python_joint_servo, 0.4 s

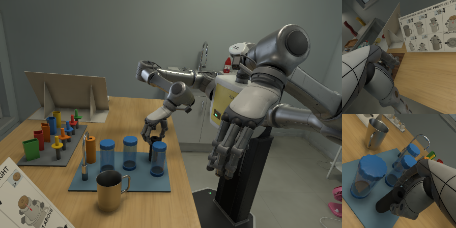R joints 95 31 -79 122 60 -94 110, 553 80 117, 0 0 -100, 100 1 0, 32, tips 15 26 134, 26 74 135, 6 74 135, -11 43 67. L joints 85 93 -52 93 81 -91 44, 608 569 365, 0 0 -100, -91 -42 0, 104, tips 9 10 133, 25 -112 135, 6 -113 135, -11 -113 131. Torso joints 625. Base. Camera 908 854 601, -44 -81 -39, -89 44 10
right.servo_j([1.659, 0.547, -1.371, 2.126, 1.052, -1.645, 1.911])
right.gripper.move(0.032)
right.move_thumb(0.015, 0.026, 0.134)
right.move_index(0.026, 0.074, 0.135)
right.move_middle(0.006, 0.074, 0.135)
right.move_ring(-0.011, 0.043, 0.067)
left.servo_j([1.491, 1.624, -0.915, 1.624, 1.413, -1.590, 0.772])
left.gripper.move(0.104)
left.move_thumb(0.009, 0.010, 0.133)
left.move_index(0.025, -0.112, 0.135)
left.move_middle(0.006, -0.113, 0.135)
left.move_ring(-0.011, -0.113, 0.131)
torso.move(0.625)
base.move(0.000, 0.000, 0.000)

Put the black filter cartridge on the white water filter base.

right.servo_j([1.747, 0.662, -1.240, 2.140, 1.220, -1.678, 1.813])
right.gripper.move(0.017)
right.move_thumb(0.015, 0.041, 0.131)
right.move_index(0.025, 0.067, 0.134)
right.move_middle(0.006, 0.067, 0.133)
right.move_ring(-0.011, 0.045, 0.062)
left.servo_j([1.492, 1.623, -0.915, 1.624, 1.413, -1.592, 0.773])
